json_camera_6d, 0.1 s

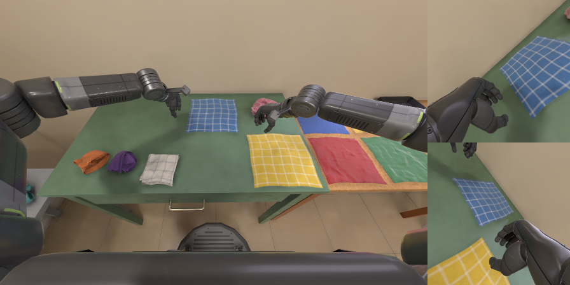R 206 -68 632, 0 60 80, -48 -70 53, 33, tips 15 23 124, 21 71 125, 4 71 126, -13 72 122, -28 73 109. L -168 -139 669, 0 61 80, -9 79 -60, 34, tips 15 -23 124, 21 -71 125, 4 -71 126, -13 -72 122, -28 -73 110. Base. Head 0 52. Camera 1416, 0 -60 -80
{"right": {"position": [0.206, -0.068, 0.632], "rotation": [-0.879, 0.378, -0.290, -0.476, -0.703, 0.529], "gripper": 0.033, "thumb": [0.015, 0.023, 0.124], "index": [0.021, 0.071, 0.125], "middle": [0.004, 0.071, 0.126], "ring": [-0.013, 0.072, 0.122], "little": [-0.028, 0.073, 0.109]}, "left": {"position": [-0.168, -0.139, 0.669], "rotation": [0.996, 0.071, -0.054, -0.089, 0.793, -0.603], "gripper": 0.034, "thumb": [0.015, -0.023, 0.124], "index": [0.021, -0.071, 0.125], "middle": [0.004, -0.071, 0.126], "ring": [-0.013, -0.072, 0.122], "little": [-0.028, -0.073, 0.110]}, "base": [0.000, 0.000, 0.000], "head": [-0.001, 0.907]}

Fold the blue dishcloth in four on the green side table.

{"right": {"position": [0.188, -0.091, 0.648], "rotation": [-0.910, 0.328, -0.253, -0.414, -0.727, 0.548], "gripper": 0.034, "thumb": [0.015, 0.022, 0.124], "index": [0.021, 0.071, 0.125], "middle": [0.004, 0.071, 0.126], "ring": [-0.013, 0.072, 0.122], "little": [-0.028, 0.074, 0.109]}, "left": {"position": [-0.158, -0.149, 0.678], "rotation": [0.995, 0.079, -0.060, -0.099, 0.792, -0.602], "gripper": 0.033, "thumb": [0.015, -0.023, 0.124], "index": [0.021, -0.071, 0.125], "middle": [0.004, -0.071, 0.125], "ring": [-0.013, -0.072, 0.122], "little": [-0.027, -0.073, 0.110]}, "base": [0.000, 0.000, 0.000], "head": [-0.001, 0.907]}
